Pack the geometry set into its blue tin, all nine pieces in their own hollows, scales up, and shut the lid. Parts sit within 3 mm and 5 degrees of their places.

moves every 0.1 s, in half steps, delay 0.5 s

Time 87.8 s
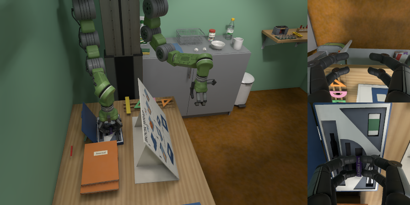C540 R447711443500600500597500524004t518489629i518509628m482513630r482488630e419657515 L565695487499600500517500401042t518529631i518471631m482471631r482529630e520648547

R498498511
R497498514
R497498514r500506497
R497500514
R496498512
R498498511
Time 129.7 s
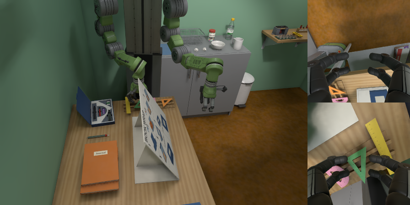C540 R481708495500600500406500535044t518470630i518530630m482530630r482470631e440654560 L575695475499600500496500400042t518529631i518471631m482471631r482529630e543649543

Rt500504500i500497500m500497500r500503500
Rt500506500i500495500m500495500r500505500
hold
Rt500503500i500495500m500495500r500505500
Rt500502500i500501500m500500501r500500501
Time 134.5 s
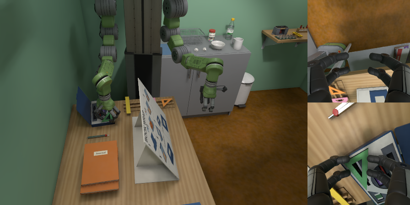C540 R439711464500600500404500529035t519475630i518525630m482525630r482473631e434650541 L575695475499600500496500400042t518529631i518471631m482471631r482529630e543649543

Rt500498500m500502500
Rt500497500i500502500m500502500r500497500
Rt500498500i500502500m500502500
hold
hold
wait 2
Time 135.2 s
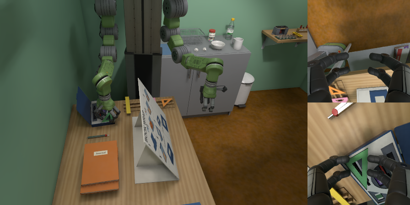C540 R439711464500600500405500530038t519472630i518526630m482527630r482472630e434650541 L575695475499600500496500400042t518529631i518471631m482471631r482529630e543649543

R503488505
R510478512r500499501
R525476527i500501500r500501500
R543480544t500499501m500501500r500501500
R561482558500506500500i500501500
R575484568500512500500
R584488572500516500500
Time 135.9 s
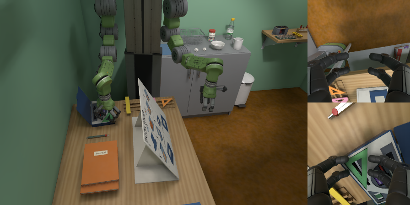C540 R440709465500600500405500530040t519472630i518528630m482528630r482470631e434649542 L575695475499600500496500400042t518529631i518471631m482471631r482529630e543649543

R590490570502518499500
R595490567502518499500
R599492562501518497500
R602494555501518497500
R605496549502518499500
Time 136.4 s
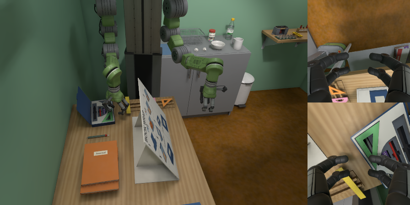C540 R454705478499600500406499535042t519471631i518528630m482529630r482471631e437651554 L575695475499600500496500400042t518529631i518471631m482471631r482529630e543649543

R609496544502518499500
R610500541501518497500
R608500535501512497500
R605498530
R594498525
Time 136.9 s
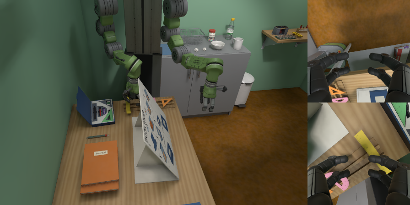C540 R481703494499600499413500550042t519471631i518529630m482529630r482471631e441652559 L575695475499600500496500400042t518529631i518471631m482471631r482529630e543649543

R578500518
R558500513
R541498509
R522498505
hold
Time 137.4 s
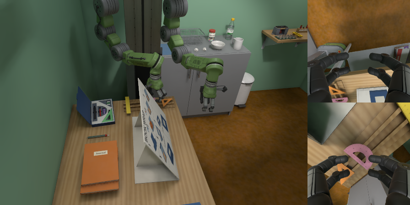C540 R509703503499600500419499559042t519471631i518529630m482529630r482471631e454652554 L575695475499600500496500400042t518529631i518471631m482471631r482529630e543649543

hold
R497498502
R498500504
R499510503
R499522503
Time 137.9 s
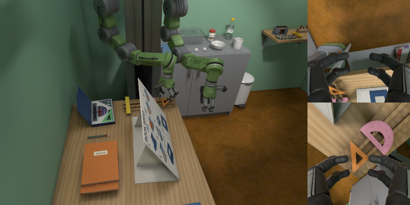C540 R521703506499600500419499559042t519471631i518529630m482529630r482471631e460651551 L575695475499600500496500400042t518529631i518471631m482471631r482529630e543649543

R499530503500498500500
R499534503
R498528501
R498518501
R497508502
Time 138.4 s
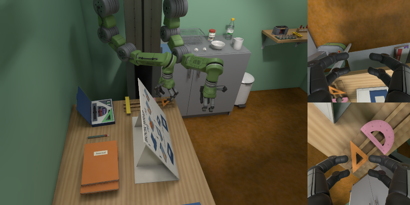C540 R521704506500600500419500558042t519471631i518529630m482529630r482471631e460652552 L575695475499600500496500400042t518529631i518471631m482471631r482529630e543649543

hold
hold
Rt500503500i500497500m500497500r500503500
Rt500506500i500495500m500495500r500505500
Rr500505500
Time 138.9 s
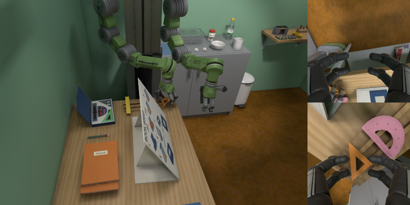C540 R521711506499600500418499558042t519471631i518529630m482529630r482471631e460654552 L575695475499600500496500400042t518529631i518471631m482471631r482529630e543649543

Ri500495500m500495500r500505500
R499500503t500497500i500499500m500499500r500501500
Rt500499499i500496498m500496498r500503498
Rt500502498i500493497m500493497r500507497
Rt500504498i500492497m500492497r500508497
Ri500493498
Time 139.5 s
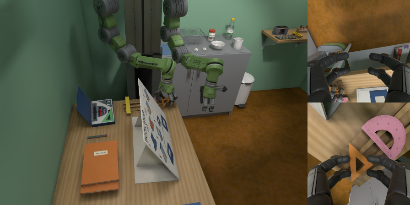C540 R521712506500600500418500558033t519476631i518524631m482525631r482475631e460654552 L575695475499600500496500400042t518529631i518471631m482471631r482529630e543649543

Rt500502499i500495498m500495498r500506498
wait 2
R496490500
R491482501500502500500
R471476500499508498500
R447478499500518500500
R422484498500534500500t500503499i500494498m500494498
R405486497500546500500m500493497r500507497
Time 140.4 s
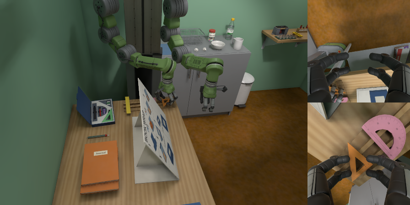C540 R521712506500600500418499558033t519474630i518524630m482524630r482476630e459654552 L575695475499600500496500400042t518529631i518471631m482471631r482529630e543649543

R391490494500554500500t500504498i500493497m500492497r500508497
R384494494499558503500i500492497r500509497
R382498495499560503500
R382500495501560502500
R381500493501560502500
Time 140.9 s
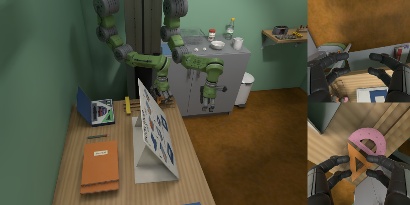C540 R509707505501600500430500572033t519474630i518524630m482524630r482476630e449656557 L575695475499600500496500400042t518529631i518471631m482471631r482529630e543649543

R380500494501562502500
R380500494499562503500
R381502493499560503500e484496534
R382502495499558503500
R387500494501556502500
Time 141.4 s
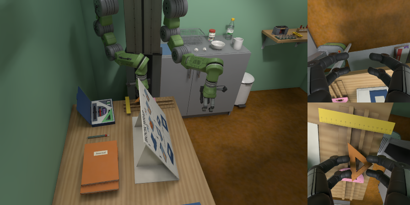C540 R479705503501600500476500597033t519475630i518524630m482524630r482476630e435658567 L575695475499600500496500400042t518529631i518471631m482471631r482529630e543649543

R402502496501550502500
R419504495499542503500
R441512497499526503500
R461516499499512503500
R481516500t500503499i500494497m500493497r500507497
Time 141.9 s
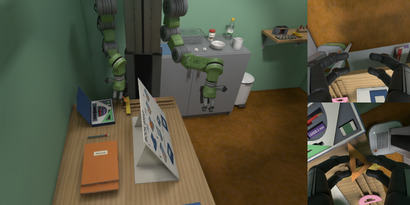C540 R448705502501600500530500595033t519475630i518524630m482524630r482476630e431658576 L575695475499600500496500400042t518529631i518471631m482471631r482529630e543648543

R493512500t500502499i500495498m500495498r500506498
R498508501
hold
hold
hold
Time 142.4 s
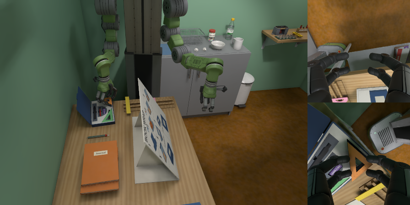C540 R431708501500600500553500585033t519475630i518524630m482524630r482476630e432659577 L575695475499600500496500400042t518529631i518471631m482471631r482529630e543648543

R501500502
R503504501
R503504501
R501504502
hold
hold
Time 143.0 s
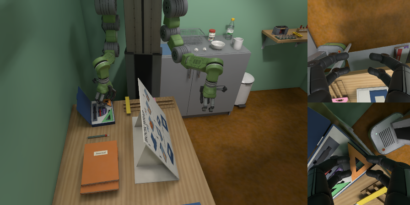C540 R431710501500600500553500585033t519474630i518524630m482524630r482476630e432660577 L575695475499600500496500400042t518529631i518471631m482471631r482529630e543648543

hold
R498500501500498500500
hold
R498500501
hold
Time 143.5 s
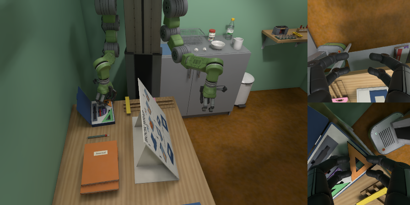C540 R432711500500600500553500585033t519474630i518524630m482524630r482476630e432660577 L575695475499600500496500400042t518529631i518471631m482471631r482529630e543648543

R499500503
hold
Ri500496498m500496498r500505498
Rt500501500i500499500m500499500r500502500
Rt500499500i500501500m500501500r500499500
Rt500498500m500502500r500498500
Rt500497500i500503500m500503500r500497500
Rt500498500i500503500m500503500
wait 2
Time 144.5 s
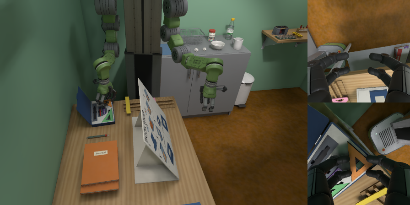C540 R432711500500600500553500585033t519474630i518524630m482524631r482476631e432660577 L575695475499600500496500400042t518529631i518471631m482471631r482529630e543648543

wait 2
R501488497
R502478489500504500500t500505500i500497500m500497500r500503500
R505480478500520500500t500511500i500492500m500492500r500508500
R508490469500538500500t500512500i500488500m500488500r500512500
R512496456500552500500t500502499i500496498m500496498r500504498
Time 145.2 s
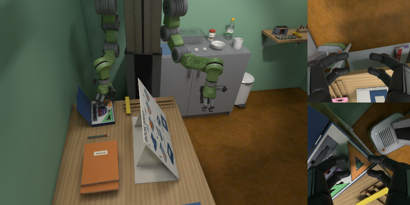C540 R432711500500600500553500585039t519472630i518527630m482527630r482473631e432660577 L575695475499600500496500400042t518529631i518471631m482471631r482529630e543648543

R512498449500560500500t500496500i500499500m500499500r500501500
R515496445499566498500t500499500i500497500m500497500r500503500
R516496444499568498500m500496501
R515498443497570499500t500505500
R515498443498570501500t500502500i500498499m500497499r500503499
